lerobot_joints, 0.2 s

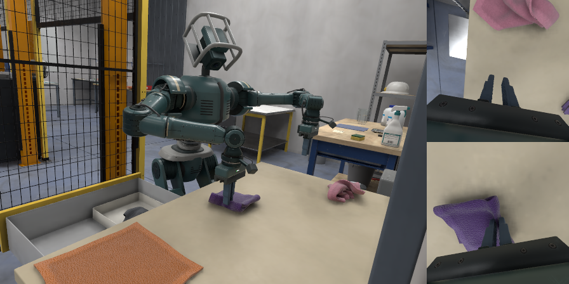R joints 76 49 -84 98 -100 86 -143, 476 -238 188, 1 0 -100, 21 -98 0, 7. L joints 97 48 -94 101 -85 91 -115, 469 219 289, 0 1 -100, 21 -98 -1, 18. Torso joints 376. Base. Camera 1024 -820 568, -72 65 -24, 66 75 8
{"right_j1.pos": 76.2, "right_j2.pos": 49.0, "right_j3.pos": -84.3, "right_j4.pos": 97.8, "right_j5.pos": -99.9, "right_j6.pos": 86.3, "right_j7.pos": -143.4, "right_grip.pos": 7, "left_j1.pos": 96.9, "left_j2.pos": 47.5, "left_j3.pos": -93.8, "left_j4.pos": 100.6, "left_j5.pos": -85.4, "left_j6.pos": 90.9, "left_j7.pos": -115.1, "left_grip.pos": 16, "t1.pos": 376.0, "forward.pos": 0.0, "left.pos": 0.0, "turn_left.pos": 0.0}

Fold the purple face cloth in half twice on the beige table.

{"right_j1.pos": 76.4, "right_j2.pos": 49.6, "right_j3.pos": -84.1, "right_j4.pos": 97.6, "right_j5.pos": -99.6, "right_j6.pos": 86.4, "right_j7.pos": -144.3, "right_grip.pos": 24, "left_j1.pos": 96.9, "left_j2.pos": 47.5, "left_j3.pos": -93.8, "left_j4.pos": 100.6, "left_j5.pos": -85.4, "left_j6.pos": 90.9, "left_j7.pos": -115.1, "left_grip.pos": 16, "t1.pos": 376.0, "forward.pos": 0.2, "left.pos": -0.1, "turn_left.pos": 0.0}
